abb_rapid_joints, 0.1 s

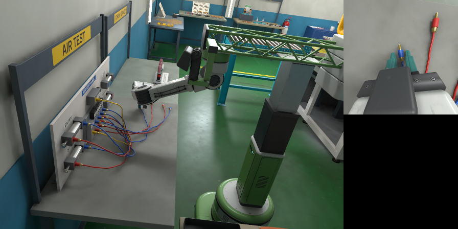R joints -10 68 103 86 -58 -48 -19, 730 -398 30, 19 -46 -87, -92 -38 0, 27. Torso joints 522. Base. Camera 545 1331 953, -2 -87 -49, -99 -4 12
MoveAbsJ [-9.5,67.8,102.9,86.4,-58.0,-47.8,-19.2], vmax, fine, tool0;
g_MoveTo 26.6;
Set_torso [522.2];
Set_base [0.0,0.0,0.0];

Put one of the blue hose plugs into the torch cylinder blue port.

MoveAbsJ [-9.4,66.9,103.4,85.2,-57.9,-46.8,-17.9], vmax, fine, tool0;
Set_base [0.2,0.0,0.0];
